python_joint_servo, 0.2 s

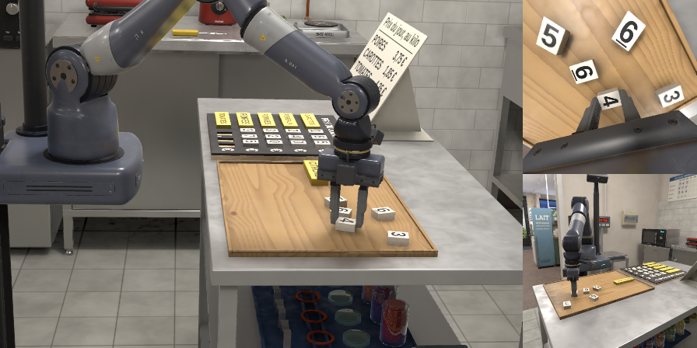R joints 30 59 60 0 61 -97, 561 -287 30, 0 0 -100, 92 -38 0, 35. Torso joints 534. Base. Camera 267 -1739 594, 9 95 -31, 100 -8 4
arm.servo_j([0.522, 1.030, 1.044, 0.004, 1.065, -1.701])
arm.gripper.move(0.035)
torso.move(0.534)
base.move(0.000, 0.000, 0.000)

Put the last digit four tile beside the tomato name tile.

arm.servo_j([0.512, 0.986, 1.068, 0.003, 1.085, -1.694])
arm.gripper.move(0.026)
